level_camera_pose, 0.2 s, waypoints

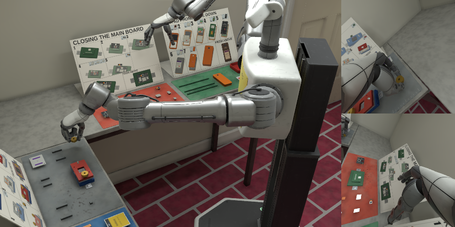R -40 855 1781, 0 100 0, -100 0 9, 104, tips 9 -10 133, 25 112 135, 7 113 135, -11 113 131. L -381 1054 1297, 0 100 0, 94 0 35, 8, tips 16 -34 133, 19 -69 135, 7 -47 73, -11 -43 65. Base. Camera 1096, 1 58 81, 100 -1 0
R490714695500600500400500509104t500500500i500500500m500500500r500500500 L405763574500600500594500535008t500500500i500500500m500500500r500500500 B500500500

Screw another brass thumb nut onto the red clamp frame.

L405763574500600500594500535000t503473489i503528488m500500498r500499498
